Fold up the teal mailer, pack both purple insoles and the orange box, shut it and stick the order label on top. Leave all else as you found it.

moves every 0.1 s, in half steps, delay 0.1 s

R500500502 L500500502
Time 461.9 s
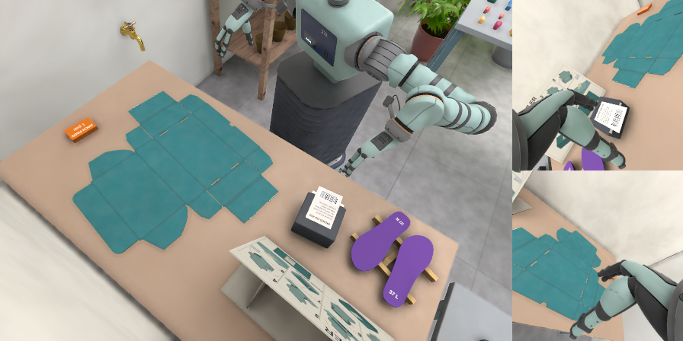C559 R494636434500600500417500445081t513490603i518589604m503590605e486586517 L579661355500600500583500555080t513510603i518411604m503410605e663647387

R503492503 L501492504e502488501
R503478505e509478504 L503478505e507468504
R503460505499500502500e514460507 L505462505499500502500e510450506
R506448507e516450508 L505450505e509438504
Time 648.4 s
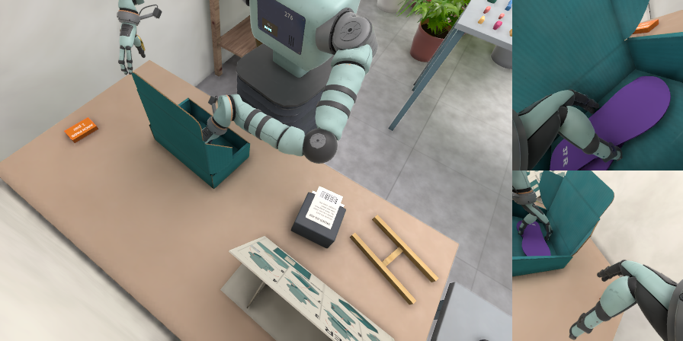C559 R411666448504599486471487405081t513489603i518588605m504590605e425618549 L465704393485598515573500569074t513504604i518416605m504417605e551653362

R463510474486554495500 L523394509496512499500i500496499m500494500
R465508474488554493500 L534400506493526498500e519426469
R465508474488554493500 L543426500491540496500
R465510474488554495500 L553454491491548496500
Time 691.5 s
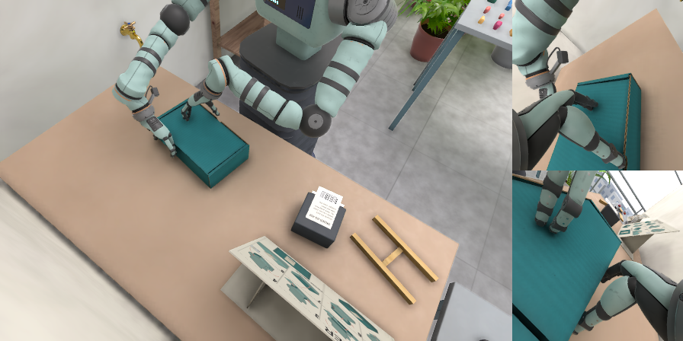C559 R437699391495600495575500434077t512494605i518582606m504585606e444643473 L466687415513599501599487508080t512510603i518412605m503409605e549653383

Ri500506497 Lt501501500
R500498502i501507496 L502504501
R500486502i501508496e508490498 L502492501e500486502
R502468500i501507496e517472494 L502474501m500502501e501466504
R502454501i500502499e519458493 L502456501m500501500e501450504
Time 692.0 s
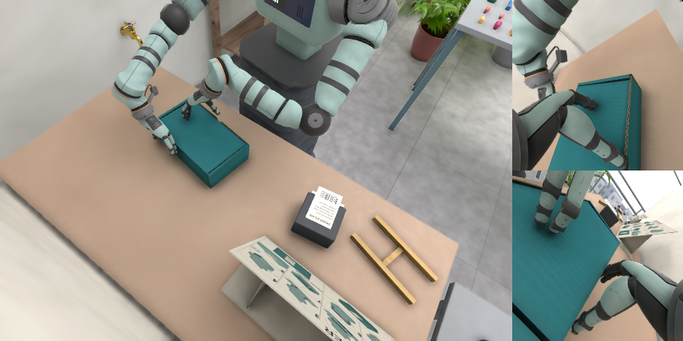C559 R437696391495600495575500434081t512494605i518589603m504585606e444642473 L466686415513599501599487508080t513511603i518413605m503411605e549652384

R503448503i500496502e517456496 L503450503m500499500e500448502
R502454501e517456494 L502454501e501452504
R500462502i500496503e517456492 L500460500e503456505
R502464501e518456491 L500464500e503456505
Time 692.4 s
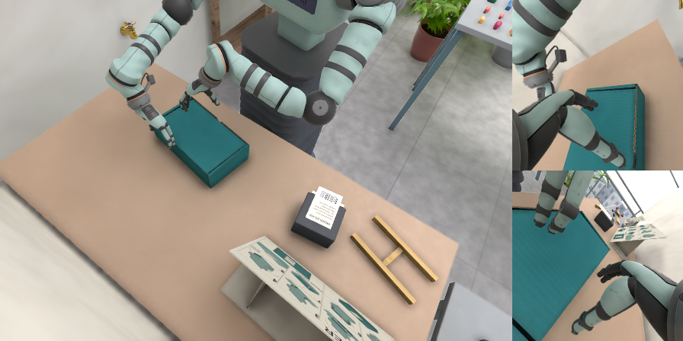C559 R437687391495600495575500434080t512494605i518588604m504585606e448633472 L467676415514599501599486508080t513511603i518413605m503411605e549641384

R502470501e519454487 L502470501e506458507
R502484501e519462485 L502484501e506470507
R502496501500500500500
hold
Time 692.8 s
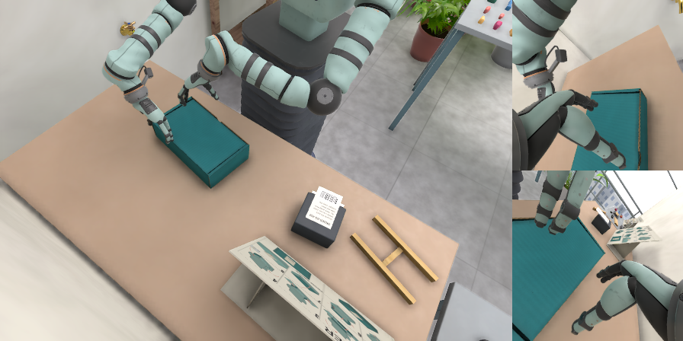C559 R438680391495600495575500434079t512494605i518586605m504585606e452623469 L467670415514599501599486508080t513511603i518413605m503410606e550633385

R500502500
hold
hold
R488480544494512491500t500505500i500495500m500496500 L545498481494488508500t500495502i500505501m500506500
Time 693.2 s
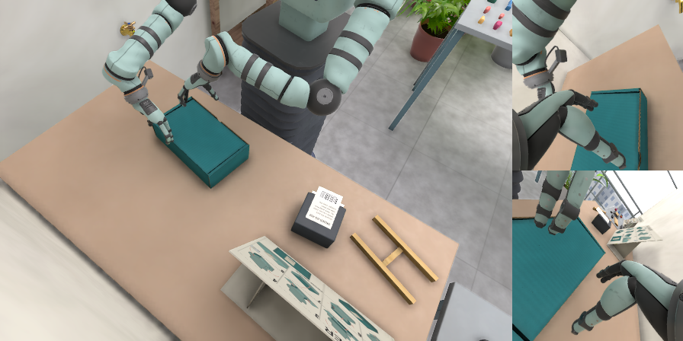C559 R437681391495600495575500434079t512494605i518586605m504585606e452623469 L466670415514599501599486508080t513511603i518413605m503410606e550633386

R478464586488522482500 L587498460489478515500t500489502i500511501m500511500
R476458605485526481500i500496500 L603498457488476517500t500489501i500510500m500511500
R477458607487526481500t500503500i500496500m500496500 L602498455488474517500t500488500i500506499m500511500
R474460605487526479500t500504500i500496500m500496500 L602498453488474517500t499490500i500506499m500512500
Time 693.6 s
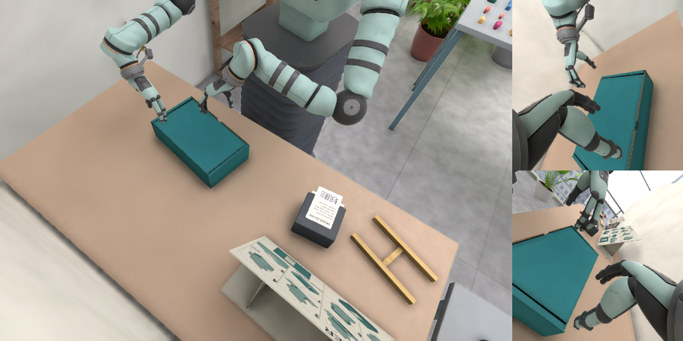C559 R433673408505599486563486424070t512499605i518580606m504581606e448636490 L483670406503600495597498523065t513500605i517424606m503421605e567637382

R476464594487524481500t500504500i500496500m499496500 L601500451487474515500t499490500i500510500m500512500
R486478559493516487500t500504500i500496500m499496500 L602500453487474515500t500488500i500511500m500512500
Rt500504500i500496500m500496500 L602500453488474517500t500490500i500511500m500512500e622480510
R501500504500500498500t500504500i500496500m500495500 L601500451488474517500t500490500i500511500m500506500e621468514
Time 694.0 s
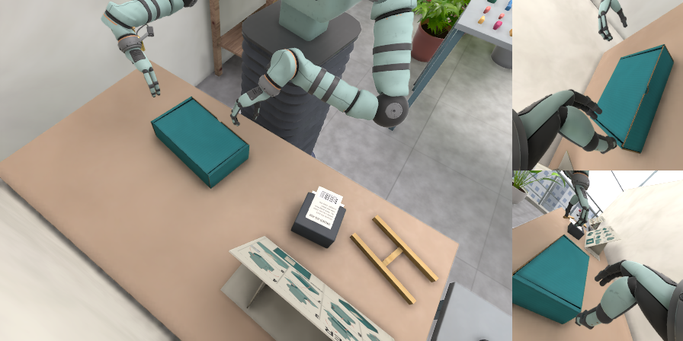C559 R429667423512597478550474417061t513503605i518576606m503577606e447641512 L502669397493599487591511539044t512490605i517433606m503433606e594637382

Rt500504500i500496500m500495500 L601500451487474515500t500492500i500506500m500506500e619462523
Rt500504500i500496500m500495500 L600500453487474515500t500496500i500504500e612454528
Ri500496500m500495500 L600500455486474518500t500499499i500503499m500501499e607446532
Rt500504500i500495500m500495500 L600500455486474518500t501494499i500505499m500503499e597440536
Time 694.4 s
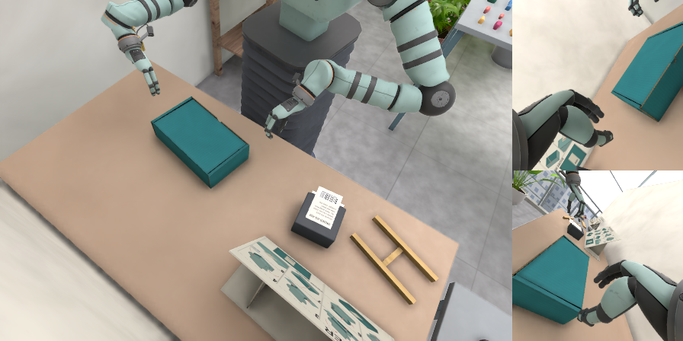C559 R429667423513597477549474417052t513507605i518571606m503571606e447641512 L523669385484596477580527554025t513480605i517442606m503442606e620629385

Ri500495500m500494500 L598500454487474515500t500498500i500501500m500501500e586438539
Rt500504500i500495500m500494500 L598500454487474515500t500499500e573438540
Rt500504500i500495500m500494500 L598502454486474518500e565440540
Rt500504500i500494500m500494500 L598502454486474518500e553446539
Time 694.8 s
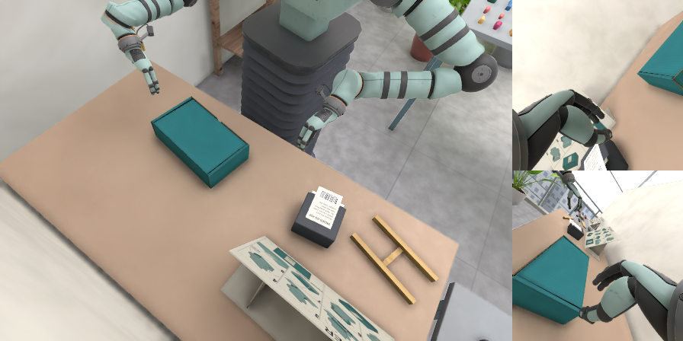C559 R429667423513597477549474417040t513512605i518565606m503564606e447641512 L547668373476590463561543566020t513477604i517444605m503443605e639615393

Rt500504500i500494500m500494500 L598500454488474517500i500499500
Rt500504500i500494500m500494500 L597500452488474517500
Rt500505500i500494500m500494500 L592502455487474515500e530472538
Rt500505500i500494500m500494500 L557502474492484508500e513486519
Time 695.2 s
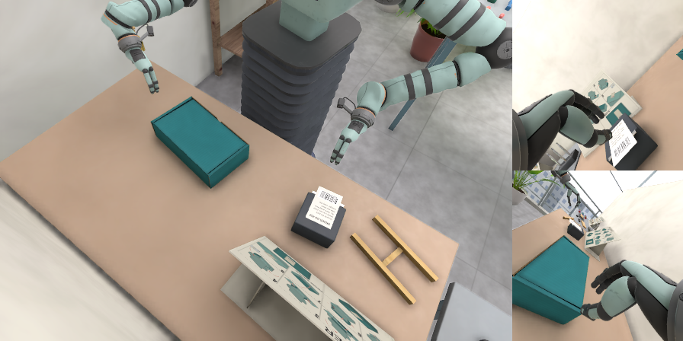C559 R429667423513597477549474417030t513515605i518558606m503557606e447641512 L566668363473584453544555571021t513478604i517444605m503443605e650603401

Rt500505500i500494500m500494500
Rt500505500i500494500m500494500 L503502497498496500500
Rt500506500i500494500m500494500 L500500500
Rt500506500i500493500m500493500
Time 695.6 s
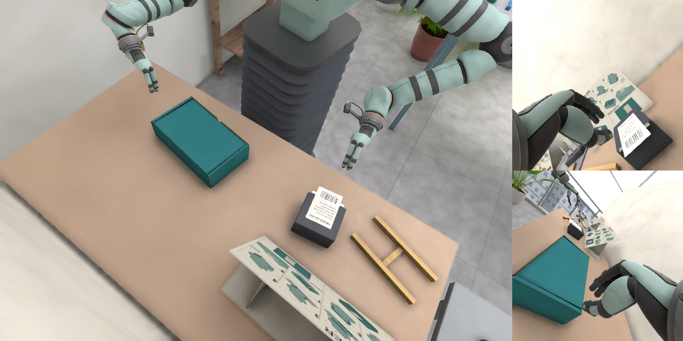C559 R429667423513597477549474417017t513521605i518551606m503550606e447641512 L573668360473581448537559572021t513478604i517443605m503443605e652601404

Rt500506499i500493499m500493499
Rt500506499i500494499
R498500500t500505500
Rt500504500
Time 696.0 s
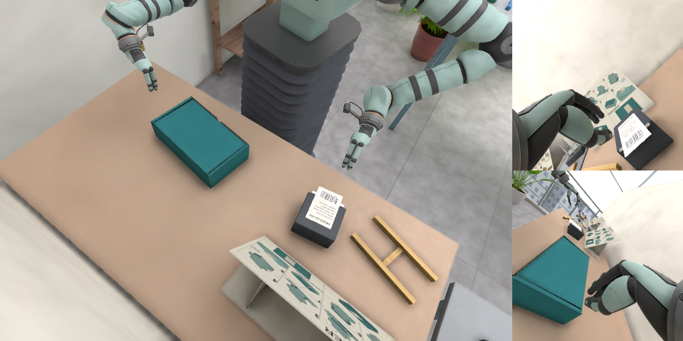C559 R429667423513597477549474417001t513529604i518543605m503542605e447641512 L573668360473581447536559572021t513478604i517443605m503443605e652601404

Rt500504500
Rt500505500
Rt500505500
hold
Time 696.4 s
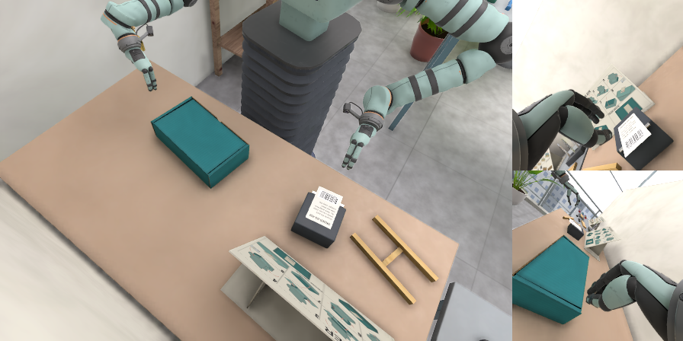C559 R429667423513597477549474417000t513532604i518542605m503541605e447641512 L573668360473581447536559572021t513478604i517443605m503443605e652601404

Rt501510496i499493497m500497498 L502518500493500504500
Rt501513494i499490496m500496498 L502548500480500509500
Rt501504499i499496499m500499500 L502568501470500513500
Rt501502499 L501574504469500516500e473596540
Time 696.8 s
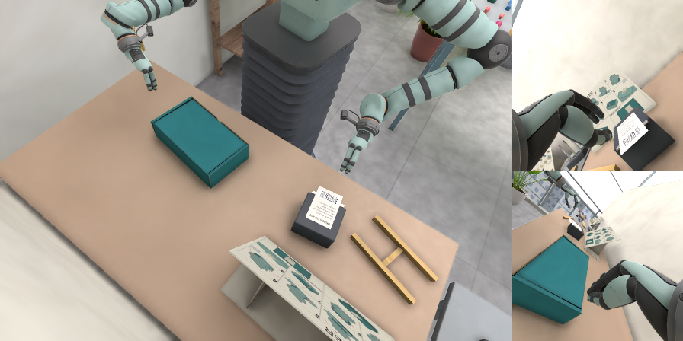C559 R429667423513597477549474417000t512536604i518542605m503540604e447641512 L573674359470573439533568566021t513478604i517443605m503443605e651609408

Ri499497499 L495572497471502515500
L490568484472502513500
R498502500 L483554471478500512500
L477534458487500507500
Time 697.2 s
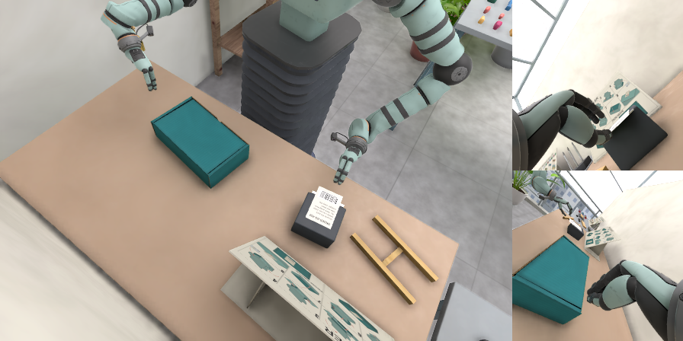C559 R429667423513597477549474417000t512534604i518542605m503541605e447641512 L572688357462556426526583550021t513478604i517443605m503443605e643629415

Ri500498499 L479518456494500501500
L483506463
L488500478
hold
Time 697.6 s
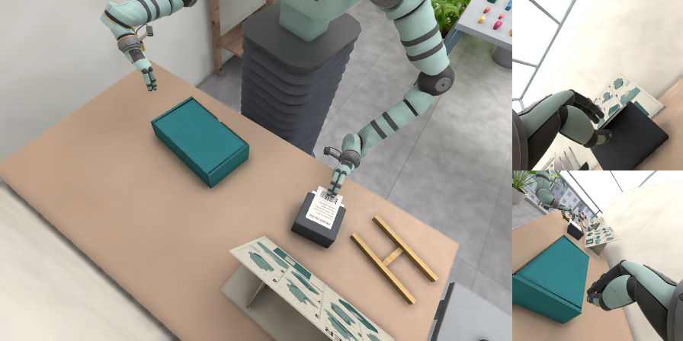C559 R429667423513597477549474417000t512534604i518542605m503541605e447641512 L567692348460550423523587544021t513478604i517443605m503443605e635637412

L502500500500500500500
hold
hold
Lt500495500i500506500m500505500
hold
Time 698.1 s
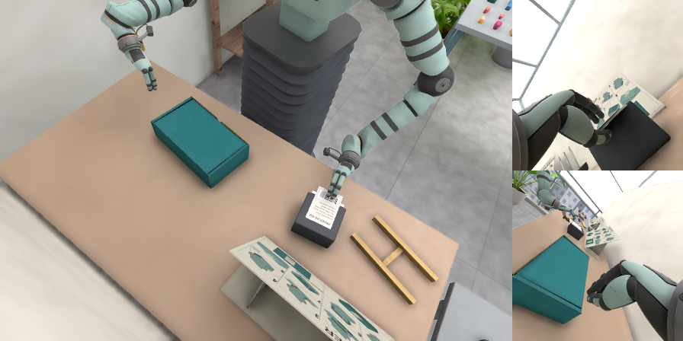C559 R429667423513597477549474417000t512534604i518542605m503541605e447641512 L567692347460550423523587544021t513478604i517443605m503443605e634637411

Li500506500m500506500
Lt500496500i500506500m500506500
Lt500496500i500506500m500506500
Lt500496500i500506500m500506500
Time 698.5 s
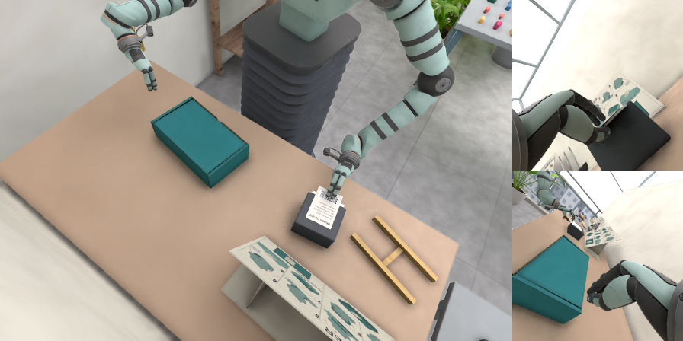C559 R429667423513597477549474417000t512534604i518542605m503541605e447641512 L567692347460550423523587544010t513473604i517450606m503450606e634637411

Lt500496500i500506499m500506499
Lt500496500
Lt500495500i500502499m500501499
Rt500503499 Lt500497499i500503499m500502499
